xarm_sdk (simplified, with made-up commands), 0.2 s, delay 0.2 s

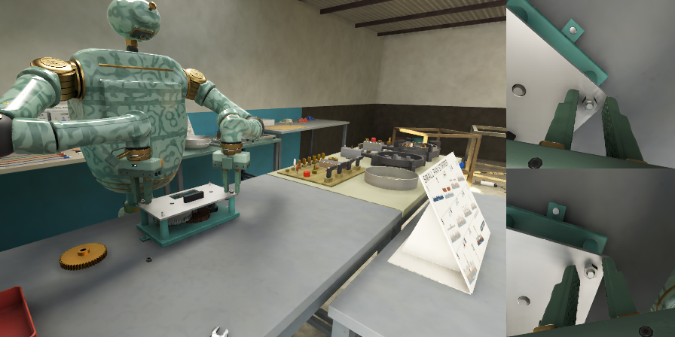R 304 -132 96, 0 -1 -100, -88 -48 0, 25. L 429 106 98, 1 0 -100, 88 47 1, 25. Base. Camera 1049 -484 399, -64 72 -26, 74 67 1
right.set_servo_cartesian([303.8, -132.2, 96.4, 179.9, -0.4, -61.4])
right.set_gripper_position(189)
left.set_servo_cartesian([428.9, 106.4, 97.6, 179.7, 0.1, 117.9])
left.set_gripper_position(197)
base.move(0.0, 0.0, 0.0)

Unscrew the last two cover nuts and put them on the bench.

right.set_servo_cartesian([304.3, -132.2, 97.0, 179.9, -0.4, -79.9])
right.set_gripper_position(0)
left.set_servo_cartesian([429.3, 106.1, 96.7, 179.8, 0.1, 99.1])
left.set_gripper_position(3)
base.move(0.1, 0.0, 0.0)
